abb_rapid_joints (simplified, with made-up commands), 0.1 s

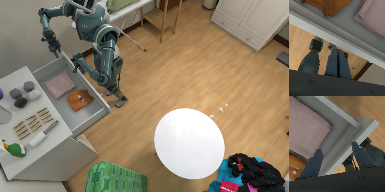R joints 58 55 -69 132 -110 93 117, 340 -180 992, 7 6 -100, -70 -71 -9, 62. L joints 66 46 -88 137 -116 84 105, 289 112 963, 5 -12 -99, 25 -96 13, 3. Torso joints 488. Base. Camera 509 1066 2134, -34 -33 -88, -73 69 2
T_ROB_R: MoveAbsJ [57.9,54.8,-69.2,132.1,-110.5,92.9,117.3], v10, fine, tool0;
T_ROB_R: g_MoveTo 61.8;
T_ROB_L: MoveAbsJ [65.7,45.8,-88.3,136.5,-116.0,84.4,104.8], v10, fine, tool0;
T_ROB_L: g_MoveTo 2.6;
Set_torso [488.4];
Set_base [0.0,0.0,0.0];

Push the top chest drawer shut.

T_ROB_R: MoveAbsJ [57.3,57.5,-69.1,134.6,-111.0,91.4,113.4], v150, fine, tool0;
T_ROB_R: g_MoveTo 64.8;
T_ROB_L: MoveAbsJ [63.8,49.0,-91.3,139.3,-121.4,81.6,97.4], v150, fine, tool0;
T_ROB_L: g_MoveTo 0.0;
Set_base [0.1,0.1,0.0];
